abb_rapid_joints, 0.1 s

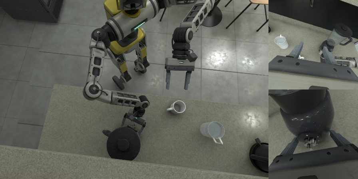R joints 95 47 -118 96 -136 90 123, 527 -391 72, 34 -70 -62, -90 -44 0, 110. L joints 129 11 -97 84 -90 48 -134, 514 -122 427, 65 -55 -53, -64 -76 0, 68. Torso joints 460. Camera 533 -376 1056, -19 16 -97, 62 78 0
T_ROB_R: MoveAbsJ [94.6,46.9,-118.0,96.1,-135.8,90.4,122.8], vmax, fine, tool0;
T_ROB_R: g_MoveTo 110.0;
T_ROB_L: MoveAbsJ [129.4,10.9,-96.8,84.4,-89.7,48.3,-133.8], vmax, fine, tool0;
T_ROB_L: g_MoveTo 67.9;
Set_torso [459.9];

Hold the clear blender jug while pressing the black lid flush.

T_ROB_R: MoveAbsJ [94.7,50.2,-118.7,95.2,-136.6,89.5,121.7], vmax, fine, tool0;
T_ROB_L: MoveAbsJ [129.4,10.6,-96.9,84.2,-89.7,48.3,-133.7], vmax, fine, tool0;
